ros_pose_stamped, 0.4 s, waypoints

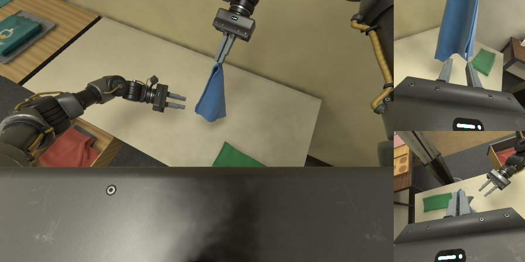R 529 -71 609, -64 38 -67, 52 85 -1, 4. L 522 62 374, -6 -95 -31, -100 6 0, 32. Base. Head 0 66. Camera 110 0 996, 41 0 -91, 0 -100 0
right_pose: {position: {x: 0.5293, y: -0.0712, z: 0.6088}, orientation: {x: -0.249, y: -0.879, z: -0.108, w: 0.392}}
right_gripper: {position: 0.0045}
left_pose: {position: {x: 0.5219, y: 0.0619, z: 0.3738}, orientation: {x: 0.555, y: -0.587, z: 0.404, w: 0.429}}
left_gripper: {position: 0.0317}
base: {forward: 0.0000, left: 0.0000, turn_left: 0.000}
head: {pan: 0.000, tilt: 1.151}

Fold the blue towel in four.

right_pose: {position: {x: 0.5297, y: -0.0713, z: 0.6092}, orientation: {x: -0.248, y: -0.879, z: -0.108, w: 0.392}}
right_gripper: {position: 0.0070}
left_pose: {position: {x: 0.5181, y: 0.0372, z: 0.3732}, orientation: {x: 0.556, y: -0.587, z: 0.404, w: 0.428}}
base: {forward: 0.0001, left: 0.0000, turn_left: 0.000}
head: {pan: 0.001, tilt: 1.150}
